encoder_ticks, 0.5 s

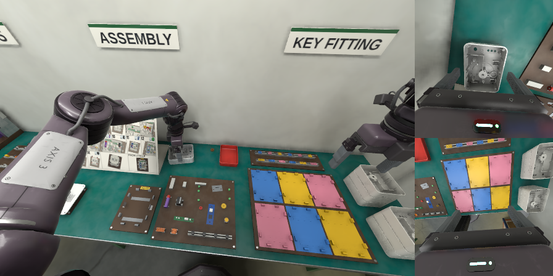R joints -10 132 16 114 -72 38 130, 413 -357 305, 0 0 -100, 0 -100 0, 110. L joints 94 16 -127 53 -62 24 -125, 625 198 50, 0 -1 -100, -97 -22 0, 110. Torso joints 738. Base. Camera 137 8 645, 70 8 -71, 11 -99 0
1929,3549,2234,3345,1225,2478,3531,110,3119,2232,607,2655,1345,2317,625,110,738,0,0,2048

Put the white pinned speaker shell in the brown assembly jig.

1930,3549,2234,3346,1225,2478,3531,110,3087,2218,600,2623,1367,2315,622,110,738,0,0,2048
